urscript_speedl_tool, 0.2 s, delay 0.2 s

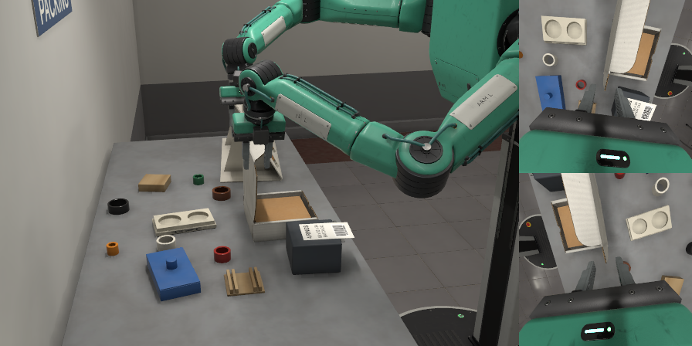R -50 473 1442, 3 97 -23, -99 -1 -16, 39. L -14 474 1223, -6 97 24, 99 2 16, 37. Base. Camera 1494, -1 38 93, 100 2 0

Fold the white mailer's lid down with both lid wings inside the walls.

speedl(in_tool([-0.002, -0.003, 0.055, 0.00, 0.01, 0.00]), a=5) # right
rq_move(219) # right
speedl(in_tool([0.003, 0.000, 0.051, -0.01, 0.00, 0.01]), a=5) # left
rq_move(219) # left
set_base([0.000, 0.000, 0.00])
